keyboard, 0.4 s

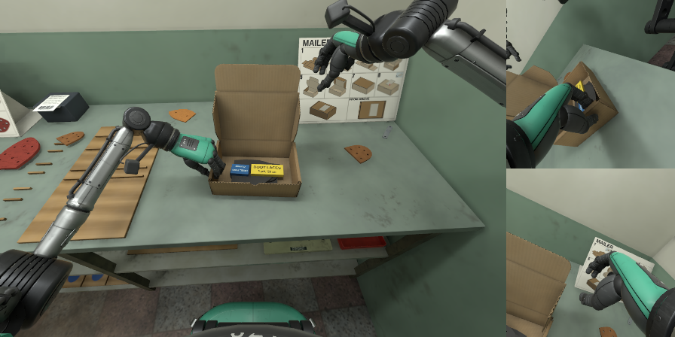R 166 213 473, -23 92 32, 7 -31 95, 40, tips 15 19 125, 24 75 125, 6 74 125, -10 40 66, -21 39 59. L -118 428 344, 19 97 12, -97 17 14, 3, tips 17 -40 123, 22 -58 125, 8 -57 124, -10 -43 56, -22 -42 51. Base. Head 0 43. Camera 487, 0 76 65, 100 0 0

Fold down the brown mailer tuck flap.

R> a22 r25 w7 i5 e2 l12 L> x2 thumb -2 0 0 index 0 1 -1 middle 1 -3 3
